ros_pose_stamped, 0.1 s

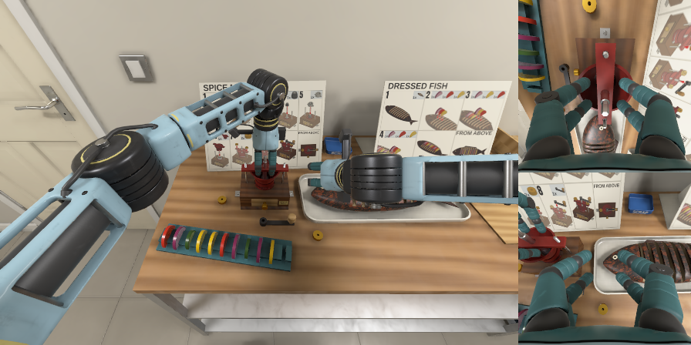R 497 -172 172, 71 0 -71, 0 -100 0, 34, tips 19 -25 131, 19 25 131, -19 25 131, -19 -25 131. L 566 -18 139, 0 0 -100, 100 0 0, 38, tips 18 27 131, 19 -27 131, -19 -27 131, -19 27 131. Base. Head 0 46. Camera 135 -2 554, 69 0 -72, 0 -100 0
right_pose: {position: {x: 0.4975, y: -0.1716, z: 0.1716}, orientation: {x: -0.924, y: 0.000, z: -0.383, w: 0.000}}
right_gripper: {position: 0.0338}
right_thumb: {thumb_x: 0.0188, thumb_y: -0.0248, thumb_z: 0.1312}
right_index: {index_x: 0.0186, index_y: 0.0252, index_z: 0.1309}
right_middle: {middle_x: -0.0186, middle_y: 0.0248, middle_z: 0.1311}
right_ring: {ring_x: -0.0186, ring_y: -0.0251, ring_z: 0.1310}
left_pose: {position: {x: 0.5661, y: -0.0177, z: 0.1386}, orientation: {x: -0.709, y: -0.705, z: -0.002, w: 0.001}}
left_gripper: {position: 0.0380}
left_thumb: {thumb_x: 0.0184, thumb_y: 0.0272, thumb_z: 0.1313}
left_index: {index_x: 0.0186, index_y: -0.0270, index_z: 0.1311}
left_middle: {middle_x: -0.0186, middle_y: -0.0271, middle_z: 0.1312}
left_ring: {ring_x: -0.0186, ring_y: 0.0269, ring_z: 0.1310}
base: {forward: 0.0000, left: 0.0000, turn_left: 0.000}
head: {pan: -0.001, tilt: 0.802}

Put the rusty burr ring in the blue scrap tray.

right_pose: {position: {x: 0.4974, y: -0.1716, z: 0.1717}, orientation: {x: -0.924, y: 0.000, z: -0.383, w: 0.000}}
right_gripper: {position: 0.0339}
right_thumb: {thumb_x: 0.0188, thumb_y: -0.0253, thumb_z: 0.1313}
right_index: {index_x: 0.0186, index_y: 0.0253, index_z: 0.1309}
right_middle: {middle_x: -0.0186, middle_y: 0.0244, middle_z: 0.1308}
right_ring: {ring_x: -0.0186, ring_y: -0.0250, ring_z: 0.1311}
left_pose: {position: {x: 0.5658, y: -0.0180, z: 0.1293}, orientation: {x: -0.709, y: -0.705, z: -0.001, w: 0.000}}
left_gripper: {position: 0.0384}
left_index: {index_x: 0.0186, index_y: -0.0276, index_z: 0.1310}
left_middle: {middle_x: -0.0186, middle_y: -0.0265, middle_z: 0.1306}
left_ring: {ring_x: -0.0186, ring_y: 0.0267, ring_z: 0.1307}
base: {forward: -0.0001, left: 0.0001, turn_left: 0.000}
